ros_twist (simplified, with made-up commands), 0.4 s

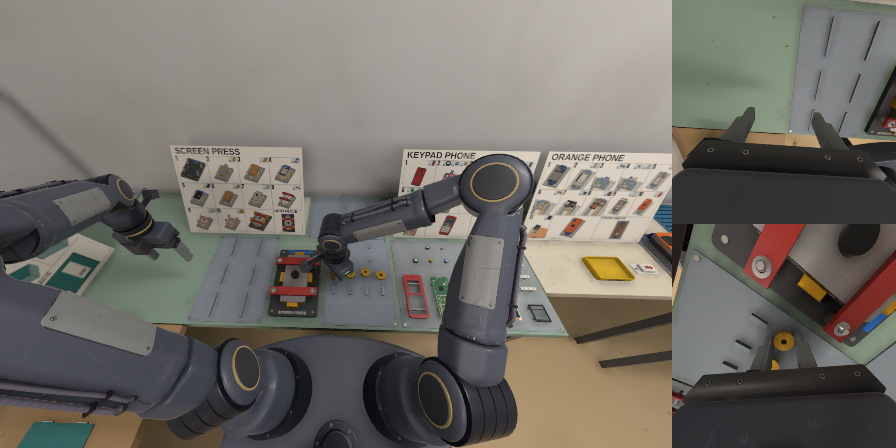R 356 18 19, 0 0 -100, 76 65 0, 29. L 336 456 141, -1 0 -100, 0 -100 0, 82. Base. Camera 48 4 665, 62 2 -79, 3 -100 0

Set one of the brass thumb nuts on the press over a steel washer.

right_twist: {linear: {x: 0.000, y: 0.000, z: 0.017}, angular: {x: 0.00, y: 0.01, z: 0.01}}
right_gripper: {position: 0.023}
left_twist: {linear: {x: 0.000, y: 0.000, z: 0.000}, angular: {x: 0.00, y: 0.00, z: 0.00}}
left_gripper: {position: 0.082}
cmd_vel: {linear: {x: 0.000, y: 0.000}, angular: {z: 0.000}}
